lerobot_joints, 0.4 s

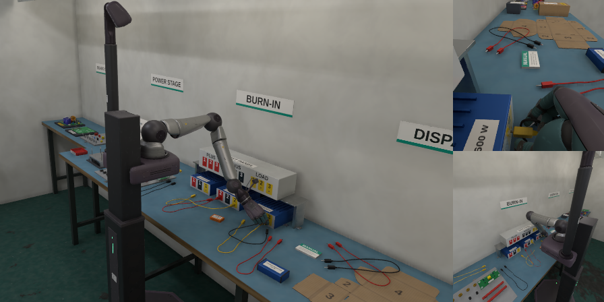R joints 0 88 -37 95 26 -21 96, 478 -351 36, 53 -15 -84, -27 -96 0, 11, tips 17 28 124, 16 64 125, 7 43 71, -10 40 63, -21 39 59. Torso joints 855. Base. Camera -787 -1359 887, 66 69 -29, 73 -68 5
{"j1.pos": -0.2, "j2.pos": 88.3, "j3.pos": -36.9, "j4.pos": 95.3, "j5.pos": 25.6, "j6.pos": -21.0, "j7.pos": 96.4, "grip.pos": 11, "thumb_x.pos": 16.6, "thumb_y.pos": 28.0, "thumb_z.pos": 124.5, "index_x.pos": 15.6, "index_y.pos": 64.4, "index_z.pos": 125.4, "middle_x.pos": 6.6, "middle_y.pos": 43.4, "middle_z.pos": 71.0, "ring_x.pos": -9.8, "ring_y.pos": 39.9, "ring_z.pos": 63.0, "little_x.pos": -21.4, "little_y.pos": 38.7, "little_z.pos": 59.0, "t1.pos": 855.4, "forward.pos": 0.0, "left.pos": 0.0, "turn_left.pos": 0.0}

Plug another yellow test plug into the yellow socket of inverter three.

{"j1.pos": 8.9, "j2.pos": 88.0, "j3.pos": -33.7, "j4.pos": 98.9, "j5.pos": 6.6, "j6.pos": -39.2, "j7.pos": 97.4, "grip.pos": 9, "thumb_x.pos": 15.6, "thumb_y.pos": 28.9, "thumb_z.pos": 124.2, "index_x.pos": 15.5, "index_y.pos": 63.6, "index_z.pos": 125.4, "middle_x.pos": 6.1, "middle_y.pos": 43.2, "middle_z.pos": 74.2, "ring_x.pos": -9.8, "ring_y.pos": 40.0, "ring_z.pos": 65.6, "little_x.pos": -21.1, "little_y.pos": 38.7, "little_z.pos": 59.2, "t1.pos": 855.2, "forward.pos": -0.2, "left.pos": 0.0, "turn_left.pos": 0.0}
